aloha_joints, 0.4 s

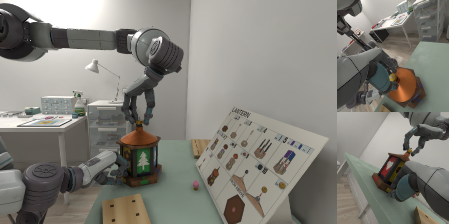R joints 14 52 -35 113 144 -6 -106, 542 -137 31, 47 48 -74, 52 53 67, 0, tips 21 44 153, 24 72 155, 9 54 93. L joints 108 9 -105 80 117 -104 -139, 601 -70 222, 0 0 -100, 87 -50 0, 30, tips 21 -32 153, 34 -82 155, 9 -83 154. Torso joints 522. Base. Camera 657 -726 371, 7 98 -18, 100 -7 2
[1.879, 0.149, -1.829, 1.401, 2.049, -1.812, -2.423, 0.25, 0.021, -0.032, 0.153, 0.034, -0.082, 0.155, 0.009, -0.083, 0.154, 0.237, 0.902, -0.602, 1.965, 2.509, -0.102, -1.852, 0.00, 0.021, 0.044, 0.153, 0.024, 0.072, 0.155, 0.009, 0.054, 0.093, 0.522, 0.000, 0.000, 0.000]

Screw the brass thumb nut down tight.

[1.869, 0.205, -1.810, 1.401, 2.145, -1.697, -2.174, 0.26, 0.022, -0.032, 0.153, 0.034, -0.083, 0.155, 0.009, -0.083, 0.155, 0.247, 0.906, -0.614, 1.964, 2.507, -0.094, -1.850, 0.00, 0.021, 0.044, 0.153, 0.024, 0.068, 0.154, 0.009, 0.054, 0.093, 0.521, 0.000, 0.000, 0.000]
